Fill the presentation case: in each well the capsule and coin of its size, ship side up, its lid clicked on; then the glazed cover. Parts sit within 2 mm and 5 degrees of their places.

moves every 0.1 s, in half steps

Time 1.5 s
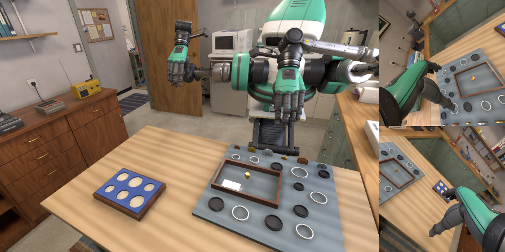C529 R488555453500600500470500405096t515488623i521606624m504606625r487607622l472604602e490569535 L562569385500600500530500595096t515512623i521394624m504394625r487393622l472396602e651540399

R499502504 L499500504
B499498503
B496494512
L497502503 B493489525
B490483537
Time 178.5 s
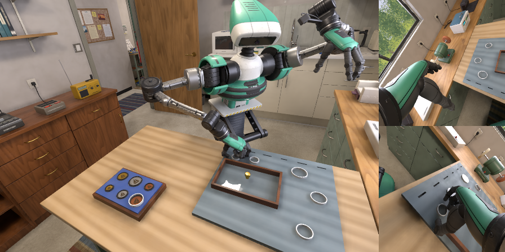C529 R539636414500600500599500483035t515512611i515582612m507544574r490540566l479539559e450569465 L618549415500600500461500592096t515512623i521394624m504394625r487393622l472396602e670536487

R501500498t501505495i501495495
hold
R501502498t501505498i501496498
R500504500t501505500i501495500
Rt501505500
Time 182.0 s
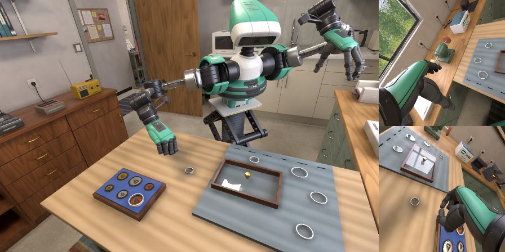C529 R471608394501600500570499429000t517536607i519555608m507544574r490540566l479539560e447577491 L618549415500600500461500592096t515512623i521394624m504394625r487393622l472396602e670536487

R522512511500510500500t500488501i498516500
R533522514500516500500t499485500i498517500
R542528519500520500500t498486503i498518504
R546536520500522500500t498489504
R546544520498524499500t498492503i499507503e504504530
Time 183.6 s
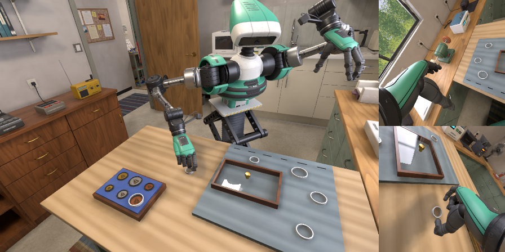C529 R488631401500600500535500406036t515512612i515582612m507544574r490540566l479539560e448575502 L618549415500600500461500592096t515512623i521394624m504394625r487393622l472396602e670536487

hold
hold
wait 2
R498522499e501506498
R496542499e501510498
R496544499
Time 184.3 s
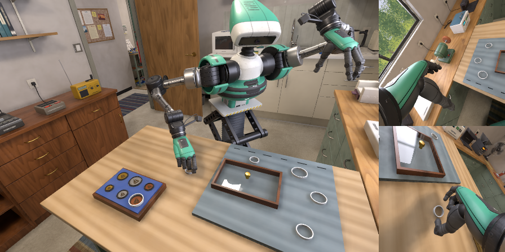C529 R488635401500600500534500406036t515512612i515582612m507544574r490540566l479539560e448576501 L618549415500600500461500592096t515512623i521394624m504394625r487393622l472396602e670535487

R498534499
R499518502
hold
hold
R498506499
Rt501503496i500497496
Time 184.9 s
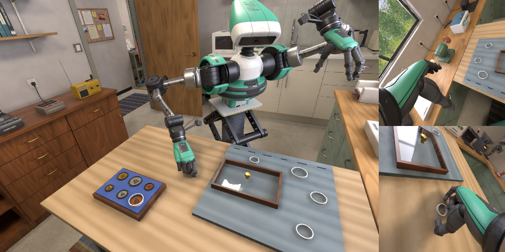C529 R488639401500600500534500406036t515512612i515582612m507544574r490540566l479539560e448576501 L618549415500600500461500592096t515512623i521394624m504394625r487393622l472396602e670536487

R498502501t501505495i501495495
Ri501495496
Rt501505498i501496499
R502502501t501505499i501495500
Rt501505500i501495500
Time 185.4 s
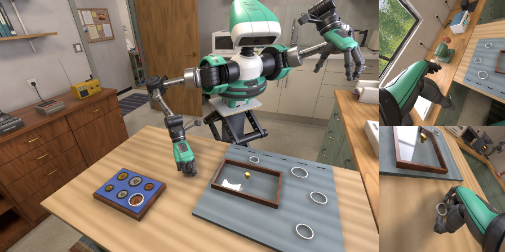C529 R488639401500600500534500406025t516519607i517574608m507544574r490540566l479539560e448576501 L618549415500600500461500592096t515512623i521394624m504394625r487393622l472396602e670536487

Ri500495500
Rt500502500i500495500
Rt500502500i500495500
Ri501495500
Rt500499500i500499500
Rt500502499i500498499m500500499r500500499l500500499
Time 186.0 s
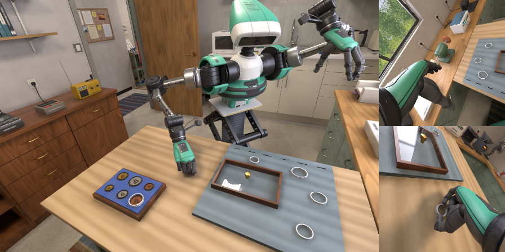C529 R488639401500600500534500406018t517522607i517567608m507544574r490540566l479539560e448576501 L618549415500600500461500592096t515512623i521394624m504394625r487393622l472396602e670536487

R498500499t500505498i500496498m500500497r500500497l500500497
R494482498t500506498i501494497
R487462496m500500497r500500497l501500497
R462450487500502500500t500506498i501492497m500500497r500500497e501502511
R435452479500504500500m500500497l501501498e503506505
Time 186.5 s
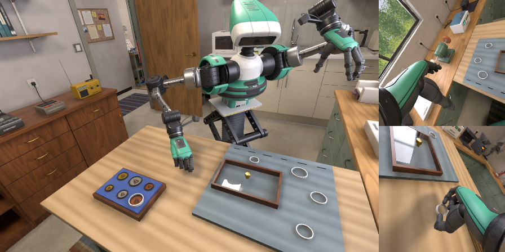C529 R484632400500600500534500406018t517523607i517568608m507544570r490540562l479540556e448576502 L618549415500600500461500592096t515512623i521394624m504394625r487393622l472396602e670535487

R415464471500504500500m500500497r500500497l500500498e500502494
R405476468500504500500e498498485
R401482467499506502500m500500497r500501497l500500498e497500480
R401490468499506502500e497504476
R401494468500504500500m500500497r500501498l500501498e496502470
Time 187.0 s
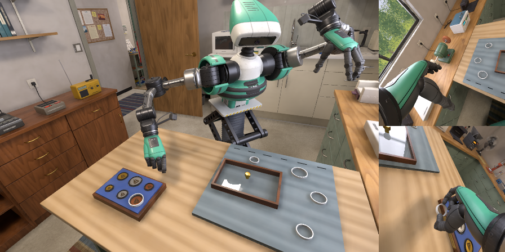C529 R459625392500600500530500404018t517523607i517568608m507544565r490541558l479540553e448577499 L618549415500600500461500592096t515512623i521394624m504394625r487393622l472396602e670536487

R401498467500504500500e497500462
R400502466499506502500e497498460
R400504466499506502500m500501499r500501499l500501499e499494456
R401506468501506502500e501496448
R403510469
